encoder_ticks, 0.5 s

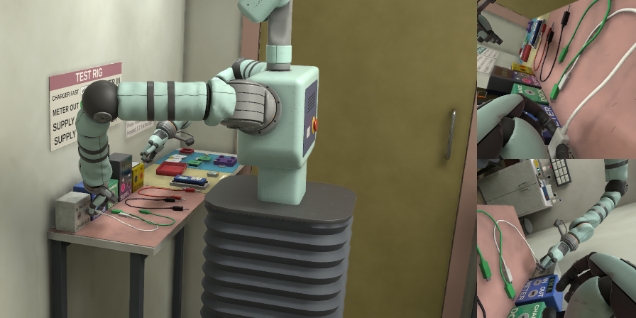R joints 66 75 -88 116 -41 13 77, 427 -144 134, 42 29 -86, -7 95 29, 13, tips 14 21 91, 14 58 92, 5 37 62. L joints 88 45 -119 96 15 -1 43, 480 80 36, 37 -3 -93, 2 100 -3, 6, tips 15 -25 90, 15 -51 91, 5 -38 53. Torso joints 335. Base. Camera -278 1605 651, 22 -94 -25, -97 -24 6
2802,2904,1046,3373,1585,2192,2921,13,14,21,91,14,58,92,5,37,62,3047,2558,699,3135,2221,2034,2541,6,15,-25,90,15,-51,91,5,-38,53,335,0,0,2048

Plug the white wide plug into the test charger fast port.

2802,2903,1047,3372,1585,2193,2921,14,14,21,91,14,58,92,5,37,62,3050,2553,696,3121,2221,2045,2540,0,15,-29,88,16,-45,89,5,-38,52,335,0,0,2048
